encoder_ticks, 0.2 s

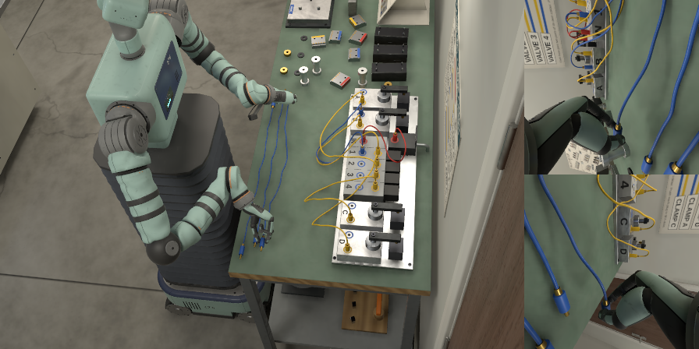R joints 18 44 -61 119 31 -131 96, 337 -279 57, 1 -68 -73, 100 0 1, 3, tips 12 28 104, 13 50 105, 6 37 56. L joints 0 28 -39 118 4 -113 62, 337 276 57, 1 68 -73, -100 1 0, 4, tips 13 -28 104, 14 -50 105, 6 -37 55. Torso joints 384. Base. Camera 687 -1132 1615, -20 56 -80, 98 16 -13
2256,2549,1349,3404,2398,554,3142,3,12,28,104,13,50,105,6,37,56,2044,2366,1604,3395,2089,757,2751,4,13,-28,104,14,-50,105,6,-37,55,384,0,0,2048

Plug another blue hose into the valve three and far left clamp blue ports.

2270,2541,1408,3436,2451,563,3131,0,14,33,103,13,45,104,6,37,55,2054,2365,1673,3436,2163,763,2732,0,14,-32,103,14,-47,104,6,-37,55,384,0,0,2048
